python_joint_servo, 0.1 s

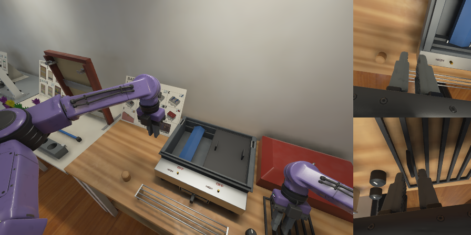R joints 82 70 77 110 -41 -112 -96, 347 -301 818, -49 8 -87, -15 -99 0, 22. L joints 107 47 80 96 -41 -111 -107, 522 201 997, -1 -1 -100, -22 -98 1, 16. Torso joints 718. Base. Camera 132 18 1443, 74 17 -65, 22 -98 0
right.servo_j([1.424, 1.214, 1.348, 1.918, -0.716, -1.947, -1.682])
right.gripper.move(0.022)
left.servo_j([1.862, 0.814, 1.402, 1.683, -0.724, -1.939, -1.874])
left.gripper.move(0.016)
torso.move(0.718)
base.move(0.000, 0.000, 0.000)

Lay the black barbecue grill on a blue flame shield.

right.servo_j([1.348, 1.198, 1.385, 1.890, -0.767, -1.913, -1.711])
left.servo_j([1.861, 0.814, 1.402, 1.684, -0.725, -1.938, -1.874])
